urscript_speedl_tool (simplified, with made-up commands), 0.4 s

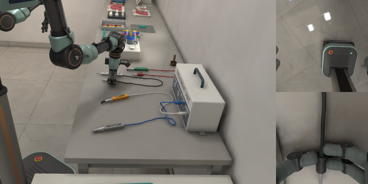R -85 654 1136, -7 100 0, 1 0 -100, 7, tips 0 -14 129, 12 9 130, -12 12 130. L -476 527 1460, 0 100 0, 84 0 -54, 126, tips 0 75 145, 12 -74 147, -12 -74 147. Base. Camera 655, 4 53 85, 100 -8 0

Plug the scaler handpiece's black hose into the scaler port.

right: speedl(in_tool([0.005, 0.004, -0.064, -0.01, 0.00, -0.16]), a=5)
right: rq_move(255)
right: set_thumb([0.000, 0.000, 0.000])
right: set_index([0.000, 0.000, 0.000])
right: set_middle([0.000, 0.000, 0.000])
left: speedl(in_tool([0.000, 0.000, 0.000, 0.00, 0.00, 0.00]), a=5)
left: rq_move(0)
left: set_thumb([0.000, 0.000, 0.000])
left: set_index([0.000, 0.000, 0.000])
left: set_middle([0.000, 0.000, 0.000])
set_base([0.000, 0.000, 0.000])
